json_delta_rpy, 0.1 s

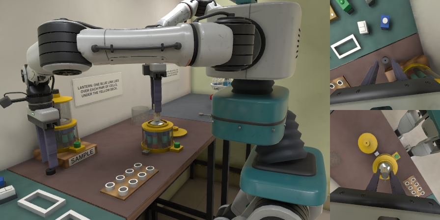R 373 2 155, 0 0 -100, -70 71 0, 34. L 560 328 45, 0 0 -100, 96 -26 0, 47. Base. Camera -83 740 367, 48 -84 -25, -87 -49 -2

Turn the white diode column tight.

{"right": {"rotation": {"roll": 0.1, "pitch": 0.0, "yaw": 11.5}}}
